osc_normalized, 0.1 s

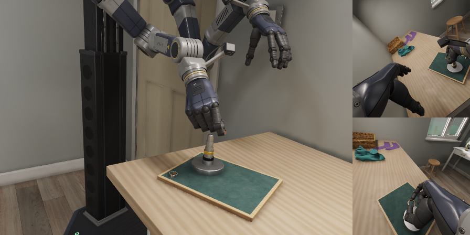R 579 -152 106, 39 26 -88, 55 -84 0, 9, tips 18 30 107, 18 62 108, 7 45 63, -10 43 56, -22 42 51. L 547 69 260, 3 -10 -99, -91 41 -7, 96, tips 15 12 123, 21 -106 124, 4 -106 125, -13 -107 122, -28 -104 102. Base. Camera 888 -683 323, -62 73 -29, 75 66 6

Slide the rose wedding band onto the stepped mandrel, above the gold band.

[-0.040, -0.016, -0.001, 0.000, 0.000, 0.000, 1.00, 0.000, 0.000, 0.000, 0.000, 0.000, 0.000, 0.000, 0.000, 0.000, 0.000, 0.000, 0.000, 0.000, 0.000, 0.000, 0.000, 0.000, 0.000, 0.000, 0.000, 0.000, -1.00, 0.000, 0.000, 0.000, 0.000, 0.000, 0.000, 0.000, 0.000, 0.000, 0.000, 0.000, 0.000, 0.000, 0.000, 0.000, 0.000, 0.000, 0.000]
